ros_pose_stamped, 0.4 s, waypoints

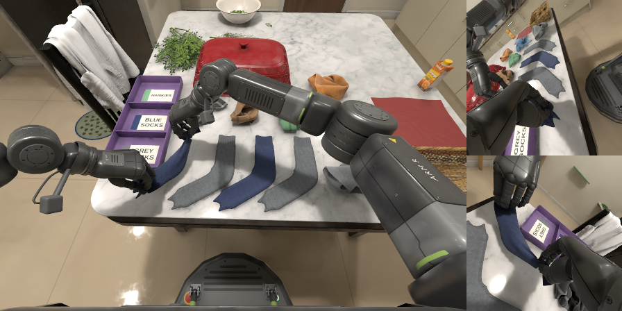R 499 138 75, 1 -1 -100, 4 100 -1, 0, tips 16 44 122, 22 58 126, 4 57 124, -12 53 122, -27 54 109. L 328 238 76, 0 1 -100, -31 95 1, 0, tips 14 -43 123, 17 -58 125, 4 -54 125, -12 -50 122, -27 -52 109. Base. Head 0 52. Camera 107 3 560, 55 0 -84, 0 -100 0
right_pose: {position: {x: 0.4995, y: 0.1379, z: 0.0748}, orientation: {x: 0.021, y: 1.000, z: -0.004, w: 0.004}}
right_gripper: {position: 0.0000}
right_thumb: {thumb_x: 0.0158, thumb_y: 0.0445, thumb_z: 0.1219}
right_index: {index_x: 0.0225, index_y: 0.0578, index_z: 0.1256}
right_middle: {middle_x: 0.0044, middle_y: 0.0565, middle_z: 0.1241}
right_ring: {ring_x: -0.0122, ring_y: 0.0526, ring_z: 0.1218}
right_little: {little_x: -0.0273, little_y: 0.0541, little_z: 0.1095}
left_pose: {position: {x: 0.3280, y: 0.2378, z: 0.0757}, orientation: {x: 0.159, y: -0.987, z: -0.004, w: 0.001}}
left_gripper: {position: 0.0000}
left_thumb: {thumb_x: 0.0140, thumb_y: -0.0434, thumb_z: 0.1226}
left_index: {index_x: 0.0172, index_y: -0.0578, index_z: 0.1255}
left_middle: {middle_x: 0.0035, middle_y: -0.0541, middle_z: 0.1248}
left_ring: {ring_x: -0.0122, ring_y: -0.0500, ring_z: 0.1220}
left_little: {little_x: -0.0274, little_y: -0.0519, little_z: 0.1093}
base: {forward: 0.0000, left: 0.0000, turn_left: 0.000}
head: {pan: 0.001, tilt: 0.906}

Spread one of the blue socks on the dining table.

right_pose: {position: {x: 0.4946, y: 0.0790, z: 0.0810}, orientation: {x: 0.020, y: 1.000, z: -0.004, w: 0.002}}
right_thumb: {thumb_x: 0.0185, thumb_y: 0.0683, thumb_z: 0.1089}
right_index: {index_x: 0.0201, index_y: 0.0399, index_z: 0.1182}
right_middle: {middle_x: 0.0049, middle_y: 0.0499, middle_z: 0.1210}
right_ring: {ring_x: -0.0122, ring_y: 0.0518, ring_z: 0.1218}
right_little: {little_x: -0.0272, little_y: 0.0538, little_z: 0.1095}
left_pose: {position: {x: 0.3237, y: 0.1778, z: 0.0812}, orientation: {x: 0.159, y: -0.987, z: -0.003, w: 0.002}}
left_thumb: {thumb_x: 0.0192, thumb_y: -0.0687, thumb_z: 0.1094}
left_index: {index_x: 0.0196, index_y: -0.0392, index_z: 0.1180}
left_middle: {middle_x: 0.0043, middle_y: -0.0465, middle_z: 0.1214}
left_ring: {ring_x: -0.0122, ring_y: -0.0498, ring_z: 0.1220}
left_little: {little_x: -0.0270, little_y: -0.0525, little_z: 0.1092}
base: {forward: -0.0002, left: 0.0002, turn_left: 0.000}
head: {pan: -0.001, tilt: 0.904}
